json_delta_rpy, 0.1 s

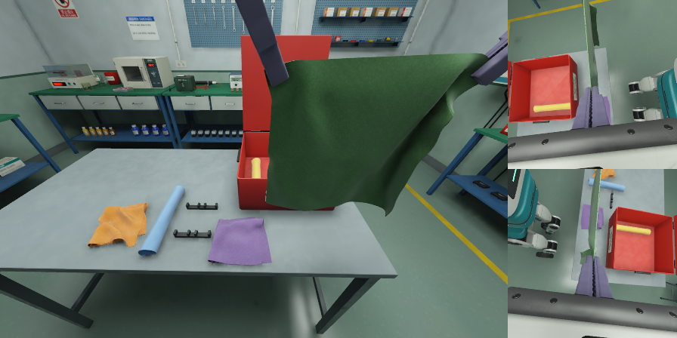R 421 -311 1289, 11 44 -89, 99 -5 9, 2. L 422 -31 1288, 10 -47 -88, -99 -4 -9, 2. Base. Head 0 36. Camera 157 0 1317, 81 0 -59, 0 -100 0

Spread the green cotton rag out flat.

{"right": {"grip": 0.00}, "left": {"grip": 0.00}}
